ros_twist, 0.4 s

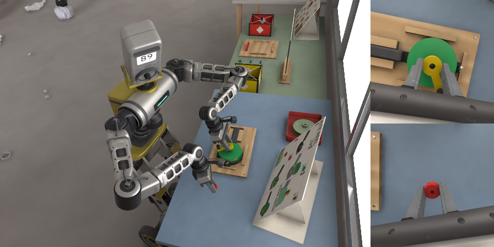R 411 -151 81, 33 7 -94, 48 -87 11, 26. L 377 84 87, 37 15 -92, 18 -98 -8, 33. Base. Camera 767 -802 1118, -42 61 -67, 87 48 -11

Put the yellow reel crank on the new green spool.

right_twist: {linear: {x: 0.000, y: 0.000, z: 0.000}, angular: {x: 0.00, y: 0.00, z: 0.00}}
right_gripper: {position: 0.000}
left_twist: {linear: {x: -0.001, y: -0.001, z: -0.012}, angular: {x: 0.00, y: 0.00, z: 0.00}}
left_gripper: {position: 0.000}
cmd_vel: {linear: {x: 0.000, y: 0.000}, angular: {z: 0.000}}
